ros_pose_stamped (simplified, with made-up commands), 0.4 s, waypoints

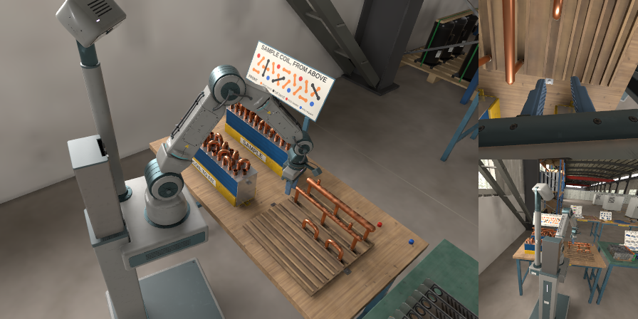R 522 -108 162, -1 0 -100, -90 -43 1, 34. Base. Camera -142 -850 1097, 38 67 -64, 89 -45 6
pose: {position: {x: 0.5224, y: -0.1077, z: 0.1619}, orientation: {x: 0.847, y: -0.532, z: -0.005, w: 0.001}}
gripper: {position: 0.0342}
base: {forward: 0.0000, left: 0.0000, turn_left: 0.000}

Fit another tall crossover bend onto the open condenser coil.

pose: {position: {x: 0.5618, y: -0.2154, z: 0.1067}, orientation: {x: 0.775, y: -0.632, z: -0.002, w: 0.002}}
base: {forward: 0.0000, left: 0.0001, turn_left: 0.000}
